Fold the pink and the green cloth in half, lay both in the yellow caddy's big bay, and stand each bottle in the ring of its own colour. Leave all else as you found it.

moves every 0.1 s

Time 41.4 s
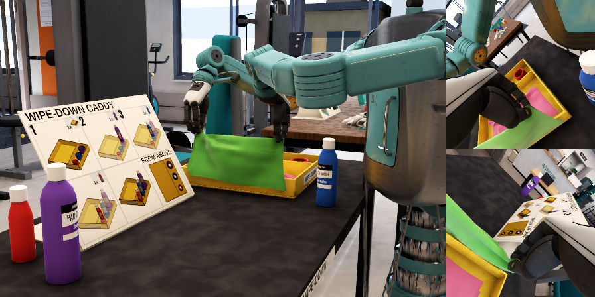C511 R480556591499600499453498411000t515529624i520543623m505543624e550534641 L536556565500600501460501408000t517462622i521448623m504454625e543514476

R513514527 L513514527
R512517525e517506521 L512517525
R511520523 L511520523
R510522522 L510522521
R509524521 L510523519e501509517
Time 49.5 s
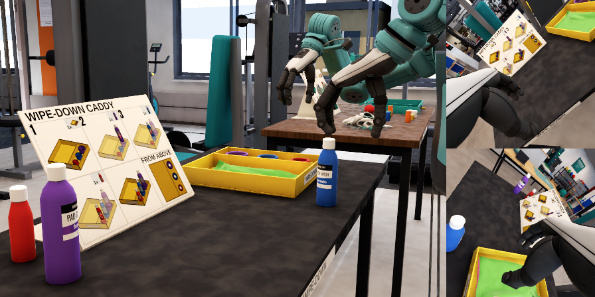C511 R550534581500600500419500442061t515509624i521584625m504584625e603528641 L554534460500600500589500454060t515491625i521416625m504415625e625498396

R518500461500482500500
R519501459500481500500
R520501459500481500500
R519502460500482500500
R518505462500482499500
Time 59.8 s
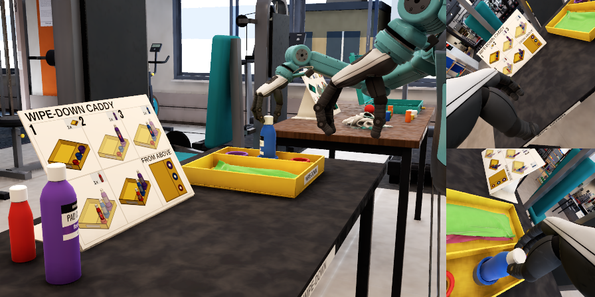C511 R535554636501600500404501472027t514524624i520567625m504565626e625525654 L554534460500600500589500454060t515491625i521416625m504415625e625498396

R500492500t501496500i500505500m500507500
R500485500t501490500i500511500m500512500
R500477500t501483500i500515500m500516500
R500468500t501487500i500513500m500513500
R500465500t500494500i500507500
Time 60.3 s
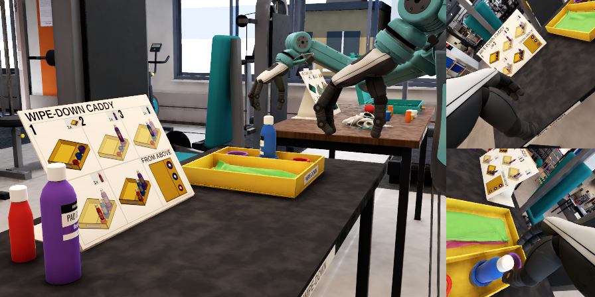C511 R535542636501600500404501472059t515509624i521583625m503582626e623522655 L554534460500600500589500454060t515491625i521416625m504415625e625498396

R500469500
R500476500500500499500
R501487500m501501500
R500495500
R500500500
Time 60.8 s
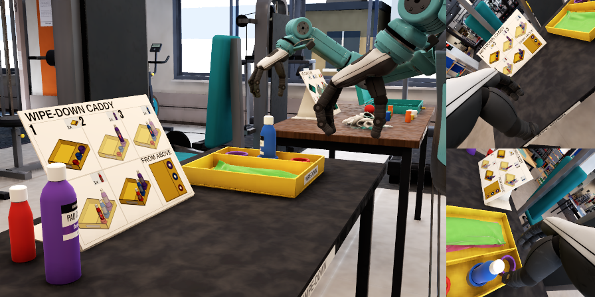C511 R535534636502600500404501472060t515509624i521584626m504584626e619519654 L554534460500600500589500454060t515491625i521416625m504415625e625498396

hold
hold
B504503501
B509508504
B515514507
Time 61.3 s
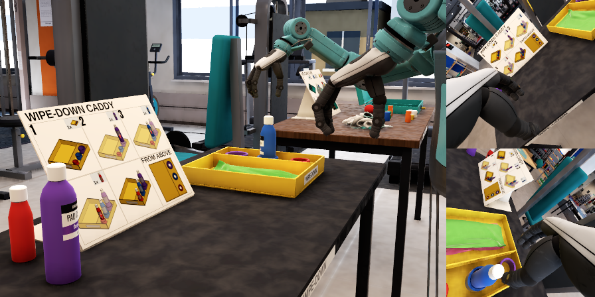C511 R532534633501600500404501471060t515509624i521584626m504584626e617519652 L553534457500600500589500455060t515491625i521416625m504415625e624498395

B520520509
B526526511
B531530513
B536535515
B539539517
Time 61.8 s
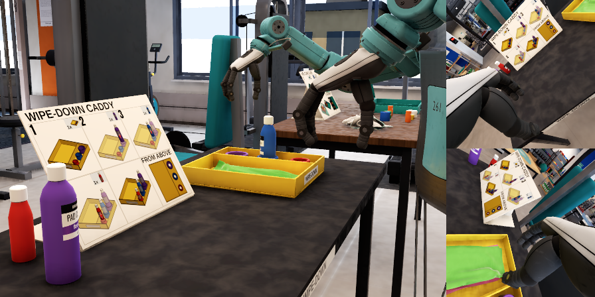C511 R511534609502600500406501467060t515509624i521584626m504584626e597519634 L541534434500600500591500459060t515491625i521416625m504415625e616498377

B542542519
B545544520
B547547521
B549548521
B549549522
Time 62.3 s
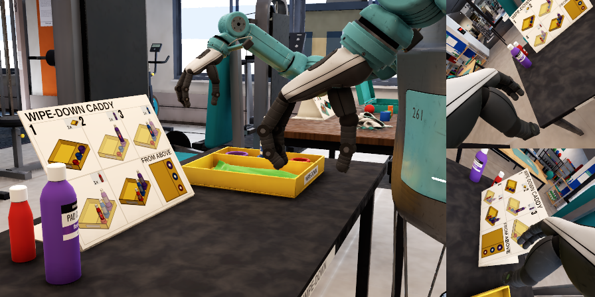C511 R481534568502600500409501459060t515509624i521584626m504584626e565519602 L524534396500600500594500467060t515491625i521416625m504415625e604498347

B549549522
B548548521
B546546520
B543543519
B541540518
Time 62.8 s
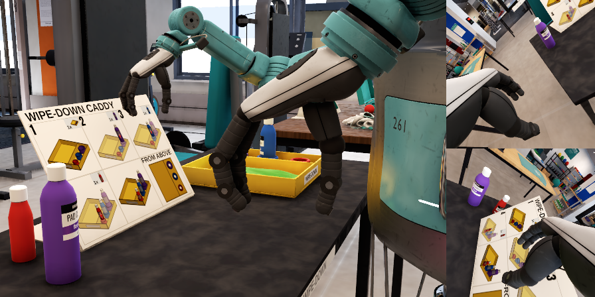C511 R457534530502600500412502453060t515509624i521584626m504585626e535519565 L512534361500600500596500474060t515491625i521416625m504415625e595498314

B537537517
B533533515
B528527512
B523522510
B518517508
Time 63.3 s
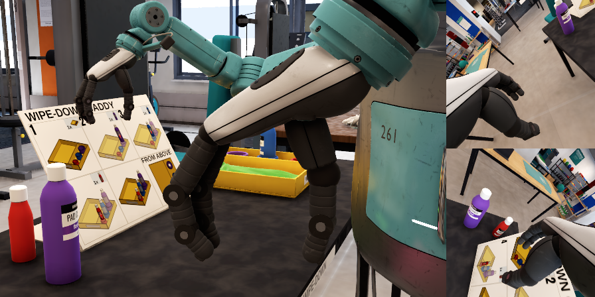C511 R440534499502600500415502448060t515509624i521584626m504585626e517519540 L505534334500600500598500479060t515491625i521416625m504415625e590498293

B512512505
B506506502
hold
hold
hold
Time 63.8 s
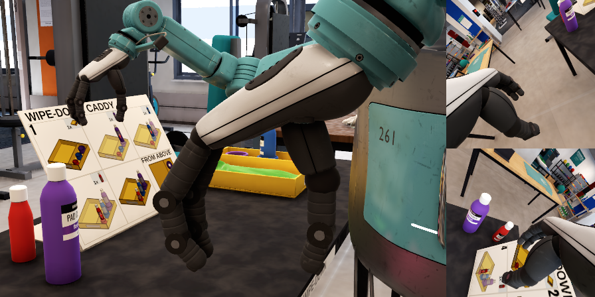C511 R438534496502600500415501447060t515509624i521584626m504585626e514519535 L504534331500600500598500480060t515491625i521416625m504415625e589498289

hold
hold
hold
R498500499
R490500491500503500500
R481500482500506500500
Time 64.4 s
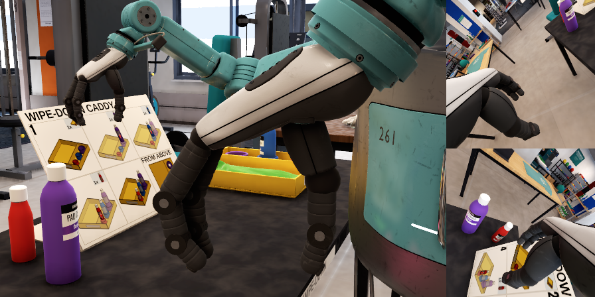C511 R437534495501600500415501448060t515509624i521584626m504585626e512520534 L504534331500600500598500480060t515491625i521416625m504415625e589498289

R472500474500508501500
R467500469500509501500
R465500466500510501500
R464500466500511501500
R464502466500511501500
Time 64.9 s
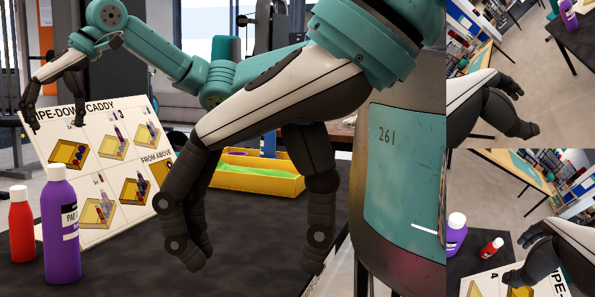C511 R419534478501600500407501464060t515509624i521584626m504585626e497521515 L504534330500600500598500480060t515491625i521416625m504415625e589498289

R465505468500511501500
R472515474500508501500
R481526483500505501500
R490533492
R496535497
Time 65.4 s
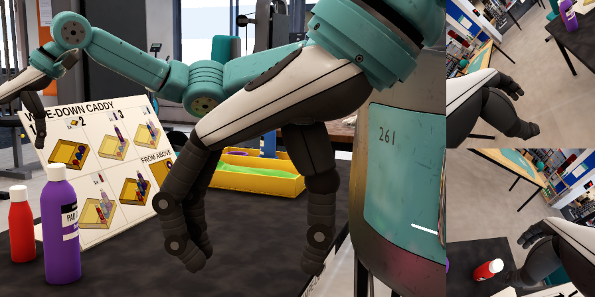C511 R407544466501600500403501476060t515509624i521584626m504585626e491521501 L504534330500600500598500480060t515491625i521416625m504415625e589498289

R500532499
R501525500
R500514501
hold
hold
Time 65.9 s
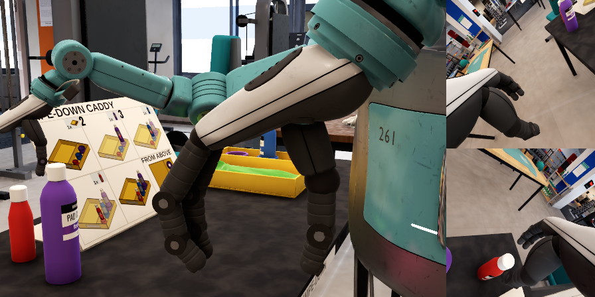C511 R407554466500600500403500476060t515509624i521584626m504585626e493526501 L504534331500600500598500480060t515491625i521416625m504415625e589498289

hold
R500507500t500505500i501496500m500495500
R500513499
R500517499t500505500i500495500m500495500
R500516500t500504500i500495500m500494500
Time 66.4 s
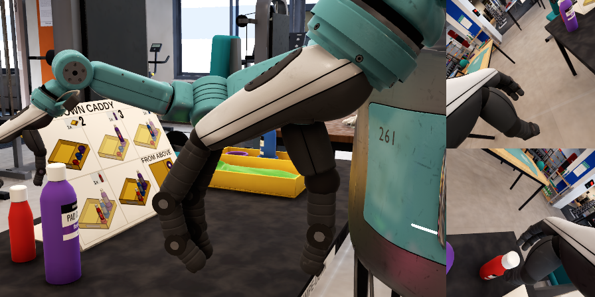C511 R407559466500600500403500476052t515513625i521580626m504580626e494528501 L504534330500600500598500480060t515491625i521416625m504415625e589498289

R500516500t500504500i500495500m500494500
R500513500t500504500i500495500m500494500
R500508500t500504500i500495500m500494500
Rt500504500i500494500m500494500
Rt500504500i500494500m500494500
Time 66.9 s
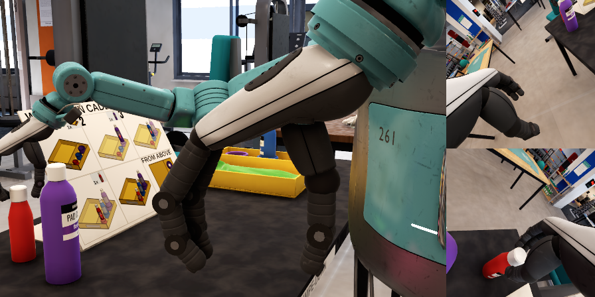C511 R407564466500600500403500476037t515519625i521572626m505571626e495531501 L504534330500600500598500480060t515491625i521416625m504415625e589498289

R500500500t500505500i500494500m500494500
Rt500505500i500494500m500494500
Rt500505500i500494500m500494500
Rt500505500i500494500m500494500
Rt500501499i500498499m500498499
Rt500509498i500495498m500497498
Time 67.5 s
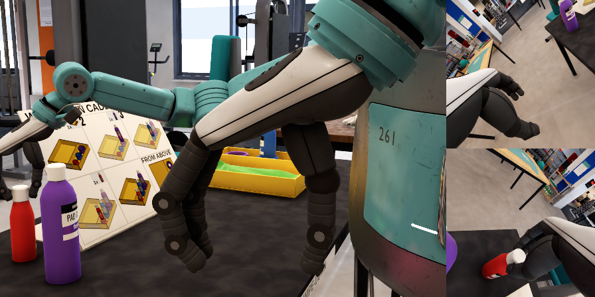C511 R407564466500600500403500476025t515523625i521563626m504562626e495531501 L504534330500600500598500480060t515491625i521416625m504415625e589498289

Rt501517496i499491497m500496497
Rt502522494i499488496m500494497
Rt502520494m500493497
Rt502520494i499487496m500492497
hold
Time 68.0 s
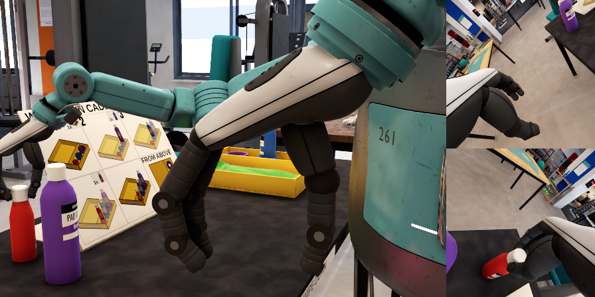C511 R407564466500600500403500476022t515526624i521563625m504563625e495531501 L504534331500600500598500480060t515491625i521416625m504415625e589498289

hold
R500487500t503528490i499481493m501489496
R500473500t503532487i499478491m501488495
R502463500t503533487m501487495
R506461501i500478491
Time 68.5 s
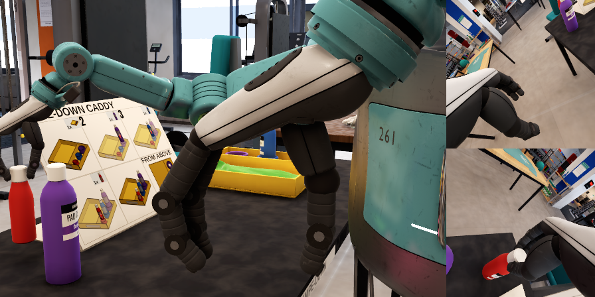C511 R407553466500600500403500476021t515527624i520563625m504562626e493527502 L504534330500600500598500480060t515491625i521416625m504415625e589498289

R517466503500495500500i500477491
R530476504501490500500
R541488506500487500500e517504534
R547495507500485500500
R551499508500484499500
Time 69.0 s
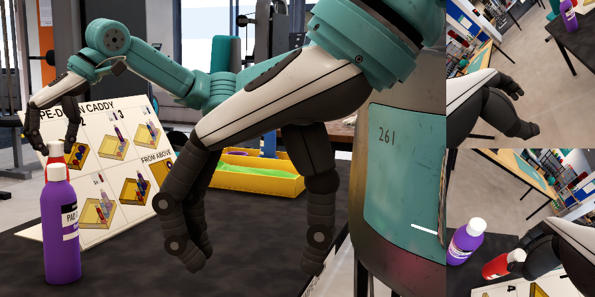C511 R426544469499600500410499457021t515527624i520563625m504562626e499527515 L504534331500600500598500480060t515491625i521416625m504415625e589498289

R551501507500484499500
R549501507500485499500
R544500506500486499500
R537500505500489499500
R529501504499491499500
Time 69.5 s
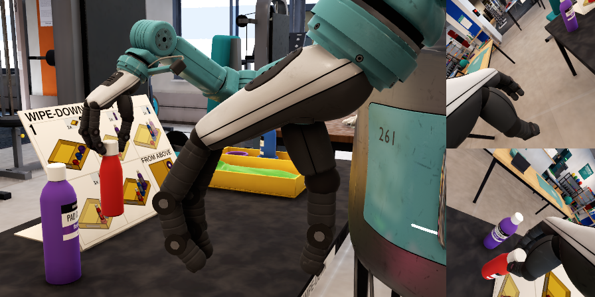C511 R449544472499600500423500437021t515527624i520563625m504562626e513526532 L504534331500600500598500480060t515491625i521416625m504415625e589498289

R520500502499494499500
R512500501500496499500
R506500501
hold
hold
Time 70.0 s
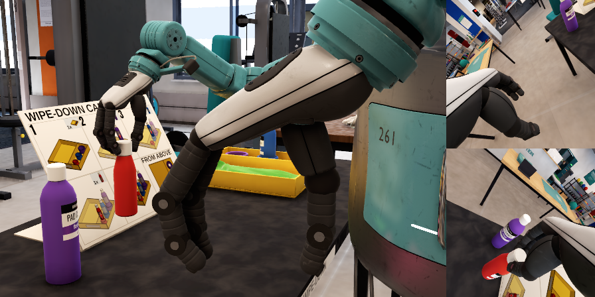C511 R453544473500600500426500433021t515527624i520563625m504562626e518524536 L504534330500600500598500480060t515491625i521416625m504415625e589498289

Rt502533487
hold
B498496494
B496490484
B494483473
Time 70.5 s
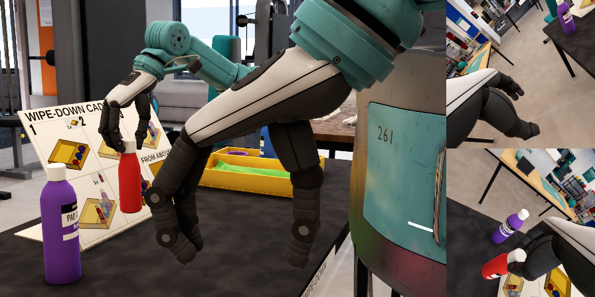C511 R455544477500600500425500434021t515527624i520563625m504562626e520524540 L502534334500600500597500478060t515491625i521416625m504415625e586498291

B491477462
B488472452
B486467444
B484462437
B482459431
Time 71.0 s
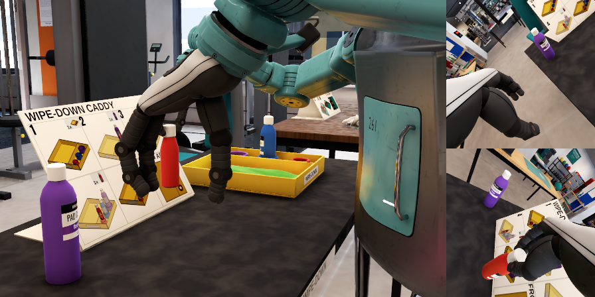C511 R469544521500600500413500450021t515527624i520563625m504562626e545524570 L488534371500600500591500460060t515491625i521416625m504415625e563498313

B481457426
B480456424
B480455423
B480456424
B481457427
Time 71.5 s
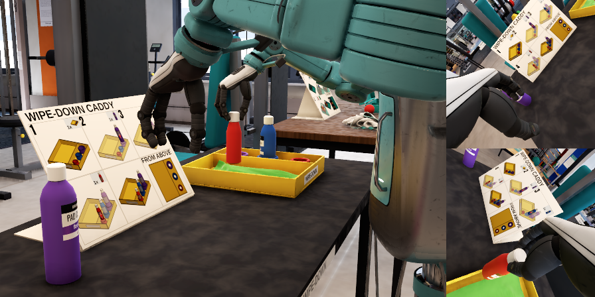C511 R511545586500600500402500480021t515527624i520563625m504562626e593524604 L482534437500600500574500433060t515491625i521416625m504415625e536498353

Rt501533487 B483460432
B484463438
B486467444
B488472453
B491478463
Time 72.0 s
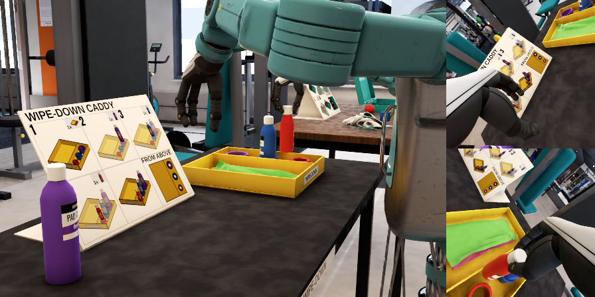C511 R550544620500600500400500501021t513527624i520563625m504562626e637524621 L490534481500600500558500418060t515491625i521416625m504415625e524498390

B494485473
B497491484
hold
R499499499
hold
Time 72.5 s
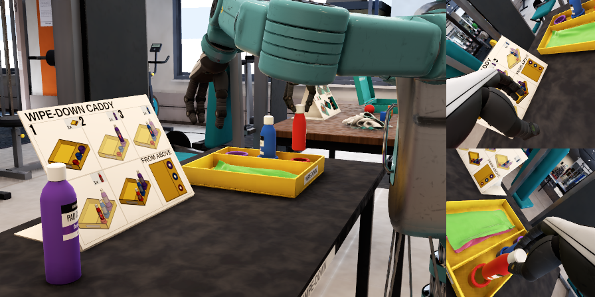C511 R557544625500600500400500505021t513527624i520563625m504562626e648524624 L492534489500600500555500416060t515491625i521416625m504415625e522498399

hold
hold
R502504500
R503509499
R505511499
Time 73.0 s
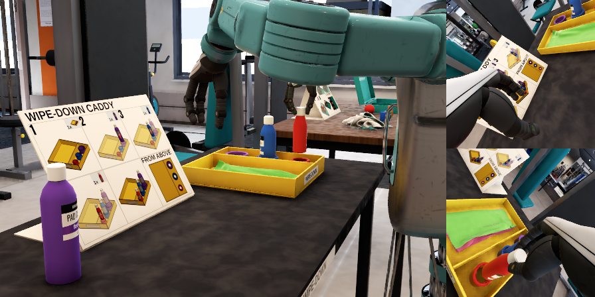C511 R558547625500600500400500505021t513527624i520563625m504562626e649524623 L492534489500600500555500416060t515491625i521416625m504415625e522498399

R504511499500500501500t504533487i500478491m501486493
R503511499
R501511500
R500511500
R500511500
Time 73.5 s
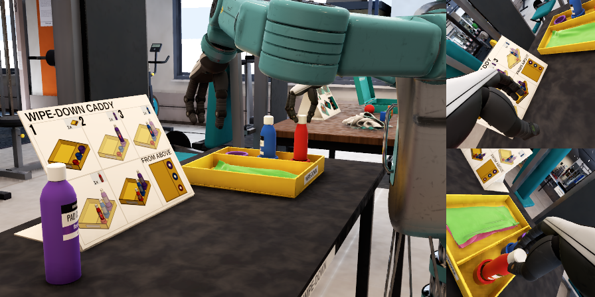C511 R559553624499600500400499505021t514527624i520563625m504562626e652525622 L492534489500600500555500416060t515491625i521416625m504415625e522498399

R500506500
hold
hold
R500505500
R500511500
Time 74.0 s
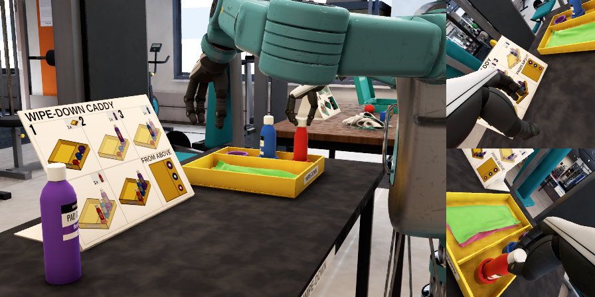C511 R559556624499600500400499505021t514527624i520563625m504562626e653526622 L492534489500600500555500416060t515491625i521416625m504415625e522498399

R500513500
R500513500
R500513500
R500512500
R500507500
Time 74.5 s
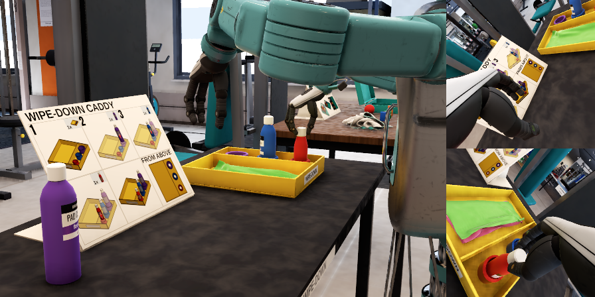C511 R559562624499600500400499505021t514527624i520563625m504562626e654528621 L492534489500600500555500416060t515491625i521416625m504415625e522498399

hold
hold
Rt502517495i501489496m500493497 L489500493500496500500
R500499500t501500500i500499500m500499500 L477500484500491500500
R500498500t500499500i500501500m500501500 L466500477500487500500
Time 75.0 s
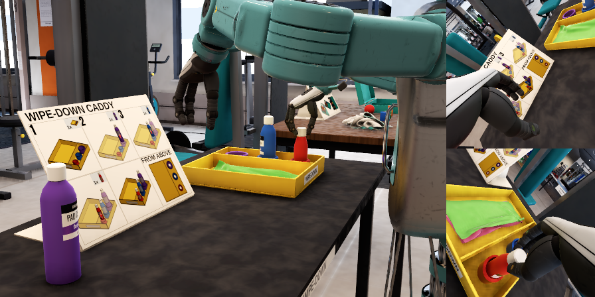C511 R559562624499600500400499505024t514525624i520564626m504563626e654528621 L486534484500600500561500421061t515491625i521416625m504415625e523498398

R500497500t500499500i499502500m500502500 L461500474500485500500
R500492500t500499500i499502500m500502500 L458500472500484500500
R500484500t500498500i499502500m500503500 L457500471500484500500
R500474500t500493500i500509500m500510500 L457500471500484501500
R500466499t500489500i501513500m500514500 L458500471500483501500
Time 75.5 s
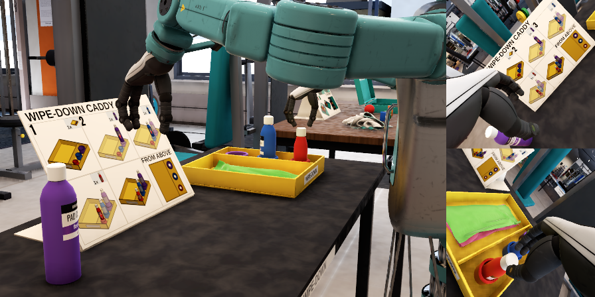C511 R559554624499600500400499505036t514520625i520571626m504571626e653526622 L463534469500600500582500442060t515491625i521416625m504415625e524499396

R498461495t501486500i501516500m500516500 L458500471500483501500
R495461488t501491500i501511500m500511499 L457500471499484500500e494497508
R489467476500497500500 L457500472499484500500e491495511
R484476464500495500500 L458500472500484501500
R481485458499494499500 L460502474500484501500
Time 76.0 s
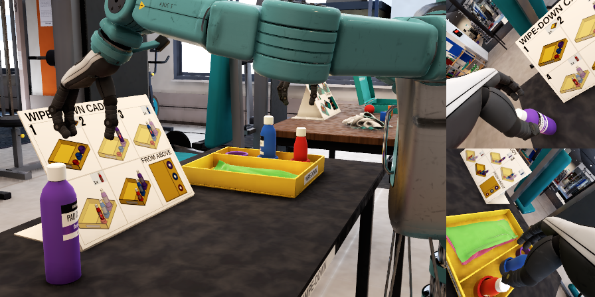C511 R555538615499600500400499502060t515509625i521584626m504584625e642525624 L443534456501600500594500467060t515491625i521416625m504415625e520498401

R482488459500495499500 L465503477500486501500
R485493466500496500500 L477511484499491501500
R489495475500497500500 L489516492499496501500
R494498486 L496512498
hold
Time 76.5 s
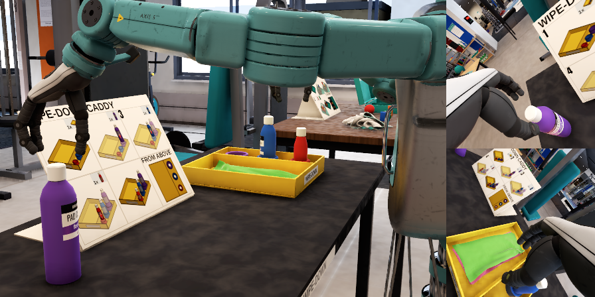C511 R548534599500600501400500495060t515509625i521584626m504584625e627527623 L432539448500600500598500481061t515491625i521416625m504415625e517500405

hold
hold
L500507500t500496500i500505500m500505500
L499514499
L499516499i500505500m500505500
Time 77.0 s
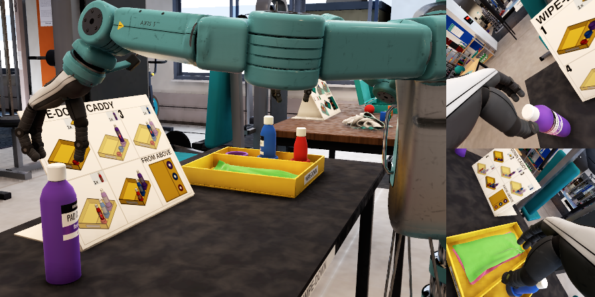C511 R548534599500600500400500495060t515509625i521584626m504584625e627527623 L432543448500600500598500480053t515488625i521420625m504419625e517501405

L500516500t500496500i500505500m500505500
L500516500i500505500m500505500
L500514500t500496500i500505500m500505500
L500509500t500496500i500504500m500505500
Lt500496500i500504500m500505500
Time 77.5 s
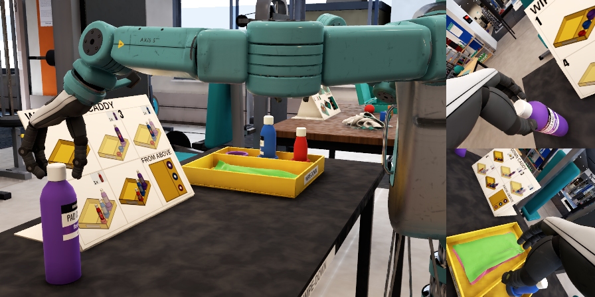C511 R548534599500600500400500495060t515509625i521584626m504584625e627527623 L432549448500600500598500480041t515483625i521427625m504427625e518503405

Lt500495500i500504500m500505500
Lt500495500i500504500m500505500
Lt500495500i500504500m500505500
Lt500495500i500504500m500505500
Lt500494500i500504500m500499500
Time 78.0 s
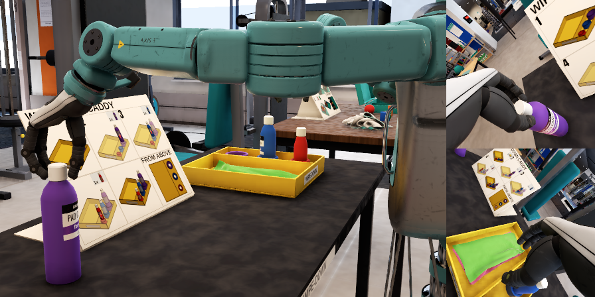C511 R548534599500600500400500495060t515509625i521584626m504584625e627527623 L432549448500600500598500480028t516476625i521433625m504434625e518503405

Lt499494500i500504500m500498500
Lt499494500i500504500
Lt500499500i500499500m500501500
Lt501494498i500504499m500503499
Lt501487496i499508497m500505498
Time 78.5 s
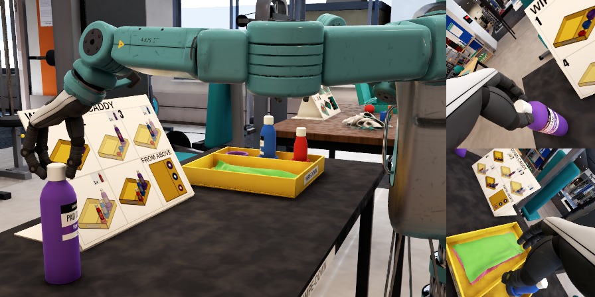C511 R548534599500600500400500495060t515509625i521584626m504584625e627527623 L432549448500600500598500480023t515472625i521435625m504432625e518503405

Lt502482494i499512496m500507498
Lt501484495
hold
hold
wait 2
L500499499
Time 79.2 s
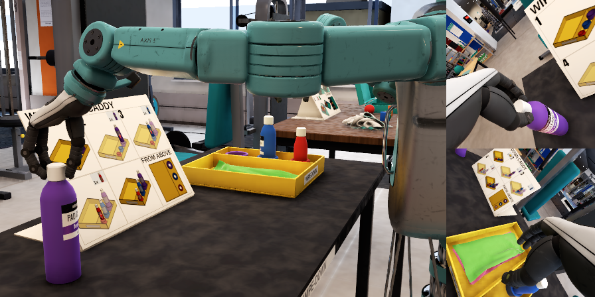C511 R548534599500600500400500495060t515509625i521584626m504584625e627527623 L432549448500600500598500480022t515471624i521435625m504433625e518503405

hold
hold
hold
L500487500t502476492i500516495m501508497
L500475500t503473490i499518494m501510497
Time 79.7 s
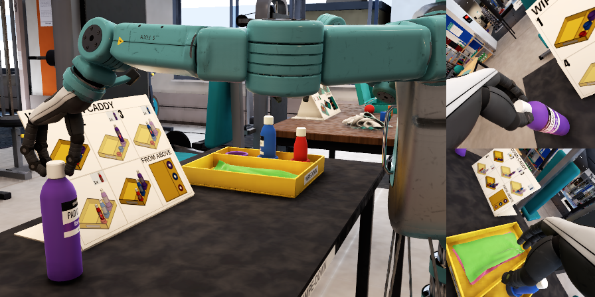C511 R548534599500600500400500495060t515509625i521584626m504584625e627527623 L431546448500600500598500480021t515470624i521436625m504433625e518503405

L501463502t503471488i499519493m500511496
L502459504t503469487i499521492
L506464511500504500500
L511473520500508500500i499519492m501512495e499489503
L516484530500512500500e499492503
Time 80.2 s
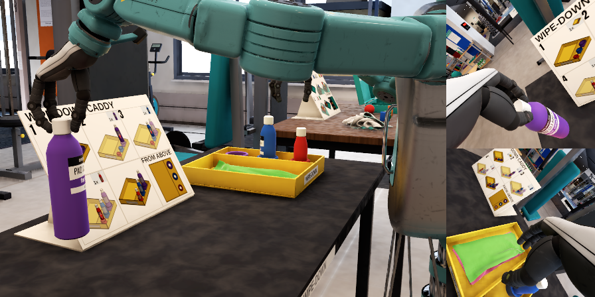C511 R548534599500600500400500495060t515509625i521584626m504584625e627527623 L435530454500600500596500473018t516469624i523439624m503433625e517497406

L520492538500515500500e497497505
L522497543500517500500e496500506
L523499544500518499500e495501509
L523498544500517500500e494500511
L524498543500517500500e494500512
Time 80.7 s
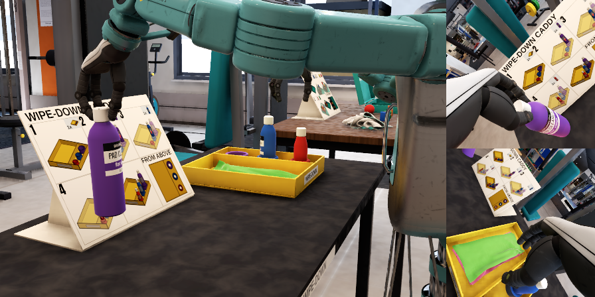C511 R548534599500600500400500495060t515509625i521584626m504584625e627526623 L447529476499600499583500445018t515469624i523439624m503433625e515497410

L524499543500517500500e492500515
L523499544501517499500e493500515
L522499543501517500500e492500518
L523499543500518500500e491500522
L524499543500518500500e492500522
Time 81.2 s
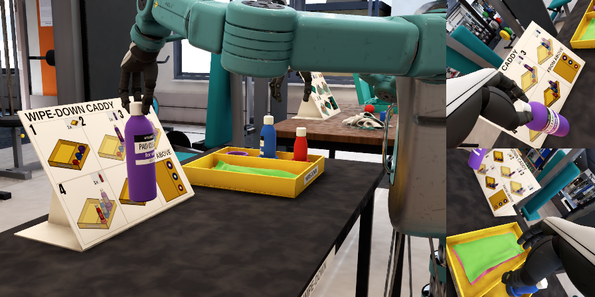C511 R548534599500600500400500495060t515509625i521584626m504584625e627526623 L459529500500600500561500421018t515469624i523439624m503433625e511497419

L523499543500517500500e492500524
L523498543500517500500e492500527
L523498544500517500500e493500530
L522498543500517500500e494500532
L522499542501516499500e495500533
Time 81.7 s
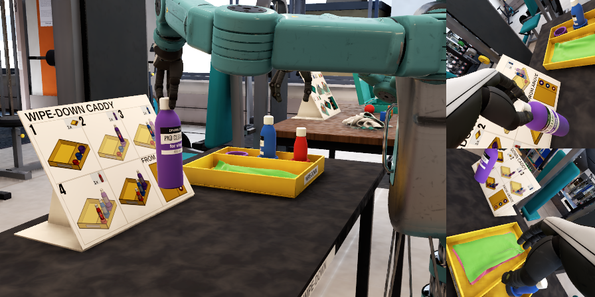C511 R548534599500600500400500495060t515509625i521584626m504584625e627526623 L470529520500600499536500407018t515469624i523439624m503433625e507497434

L520499537501514500500e496500531
L518498533500513500500e499500527
L515498526500511500500e500500522
L511499520500508500500e500500518
L507499513500505500500e500499513
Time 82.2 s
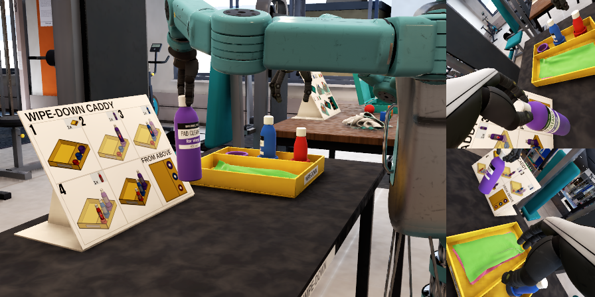C511 R548534599500600500400500495060t515509625i521584626m504584625e627527623 L479529537500600500514500401018t515469624i523439624m503433625e506497448

L504498508500503500500
hold
L501499501i497517493m502513494
hold
hold
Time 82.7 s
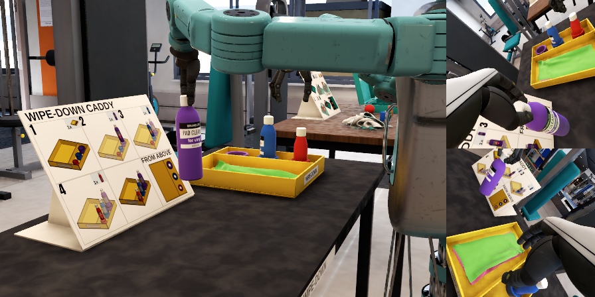C511 R548534599500600500400500495060t515509625i521584626m504584625e627527623 L480529539500600500513500401018t515469624i520439624m504433625e506497450

hold
B503495497
B507485492
B512474486
B516463480
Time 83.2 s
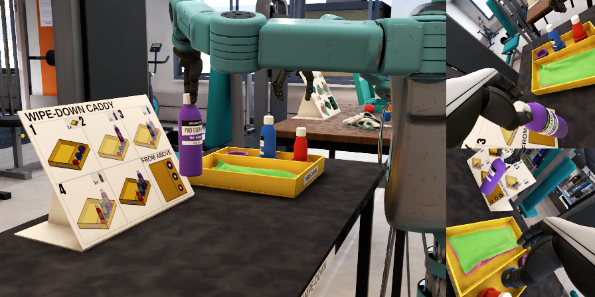C511 R552534610500600501400500498060t515509625i521584626m504584625e630527630 L482529552500600500510500400018t515469624i520439624m504433625e505497459

B520455476
B522449472
B524445470
B525442469
B525442468
